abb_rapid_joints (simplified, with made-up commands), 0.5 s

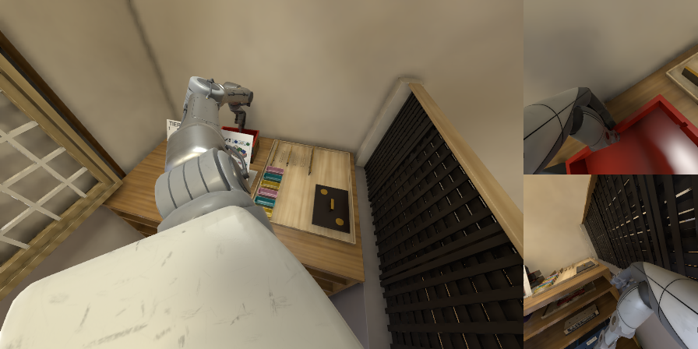R joints -59 5 10 137 91 -68 -28, 138 -165 56, 0 85 -52, 99 8 14, 104, tips 9 -10 133, 25 112 135, 6 113 135, -11 113 131. L joints 20 86 -49 44 106 -51 12, 353 910 107, -21 -27 -94, -58 -74 34, 3, tips 17 -40 135, 21 -59 133, 6 -60 133, -11 -43 71. Torso joints 850. Base. Head 64 48. Camera 85 75 696, 29 60 -75, 90 -43 0
T_ROB_R: MoveAbsJ [-59.4,5.2,9.6,137.3,91.2,-68.1,-27.6], v10, fine, tool0;
T_ROB_R: g_MoveTo 103.7;
T_ROB_R: Set_thumb [8.8,-10.0,133.1];
T_ROB_R: Set_index [24.9,112.3,134.9];
T_ROB_R: Set_middle [6.5,112.7,135.3];
T_ROB_R: Set_ring [-11.4,113.1,131.3];
T_ROB_L: MoveAbsJ [19.9,85.6,-48.9,44.2,105.8,-50.6,12.4], v10, fine, tool0;
T_ROB_L: g_MoveTo 2.8;
T_ROB_L: Set_thumb [16.8,-40.2,134.7];
T_ROB_L: Set_index [20.9,-58.6,133.2];
T_ROB_L: Set_middle [6.5,-59.7,133.0];
T_ROB_L: Set_ring [-10.7,-43.3,71.0];
Set_torso [849.8];
Set_base [0.0,0.0,0.0];
Set_head [64.3,48.4];

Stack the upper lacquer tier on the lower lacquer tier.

T_ROB_R: MoveAbsJ [-59.4,5.2,9.7,137.3,91.3,-68.2,-27.6], v10, fine, tool0;
T_ROB_R: Set_thumb [8.8,-9.9,133.1];
T_ROB_R: Set_index [24.9,112.2,134.9];
T_ROB_R: Set_middle [6.5,112.7,135.4];
T_ROB_R: Set_ring [-11.4,113.0,131.4];
T_ROB_L: MoveAbsJ [20.1,83.5,-47.8,41.5,106.0,-50.5,7.4], v30, fine, tool0;
T_ROB_L: g_MoveTo 0.0;
T_ROB_L: Set_thumb [22.6,-69.9,121.8];
T_ROB_L: Set_index [21.6,-44.4,126.6];
T_ROB_L: Set_middle [6.0,-51.4,129.0];
Set_base [0.2,-0.1,0.0];
